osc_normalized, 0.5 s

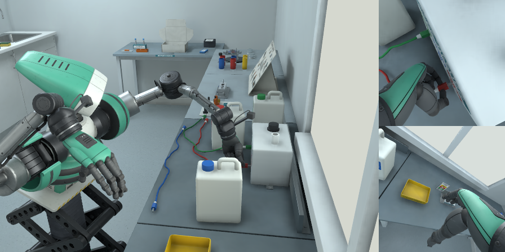R 478 -325 1130, 0 0 -100, 100 -1 0, 96, tips 15 -12 123, 21 106 124, 4 106 125, -13 107 122, -28 104 102. L 668 246 895, 48 -44 -76, 18 -80 57, 4, tips 18 -33 106, 19 -58 107, 6 -45 63, -10 -43 56, -22 -42 51. Base. Camera 973 -883 1600, -39 82 -41, 91 41 -2

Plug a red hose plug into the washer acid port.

[0.000, 0.000, 0.000, 0.000, 0.000, 0.000, -1.00, 0.000, 0.000, 0.000, 0.000, 0.000, 0.000, 0.000, 0.000, 0.000, 0.000, 0.000, 0.000, 0.000, 0.000, 0.000, 0.026, 0.007, 0.003, 0.000, 0.000, 0.000, 1.00, 0.004, -0.043, -0.027, 0.010, 0.035, -0.025, 0.000, 0.000, 0.000, 0.000, 0.000, 0.000, 0.000, 0.000, 0.000, 0.000, 0.000, 0.000]
